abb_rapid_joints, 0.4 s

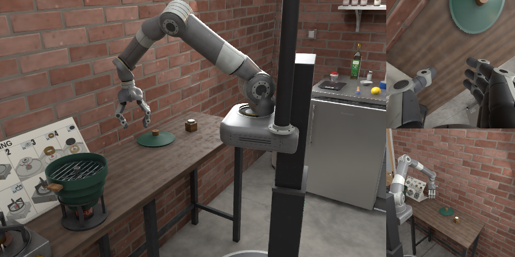R joints -27 45 -42 95 12 68 106, 623 -34 186, -8 -3 -100, -86 -51 9, 67, tips 0 -46 176, 30 44 178, 0 44 178, -30 44 178. Torso joints 905. Camera -157 1295 762, 32 -87 -37, -94 -34 -2
MoveAbsJ [-27.2,44.8,-41.6,94.6,12.0,67.7,106.2], vmax, fine, tool0;
g_MoveTo 67.4;
Set_thumb [0.0,-46.4,175.7];
Set_index [30.3,44.1,178.1];
Set_middle [0.0,44.3,178.2];
Set_ring [-30.3,44.2,178.0];
Set_torso [904.5];

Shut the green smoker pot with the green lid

MoveAbsJ [-16.1,48.5,-40.4,91.0,13.4,66.4,97.6], vmax, fine, tool0;
g_MoveTo 68.1;
Set_thumb [0.0,-46.4,175.5];
Set_index [30.3,44.3,178.1];
Set_middle [0.0,44.0,178.1];
Set_ring [-30.3,44.4,178.0];
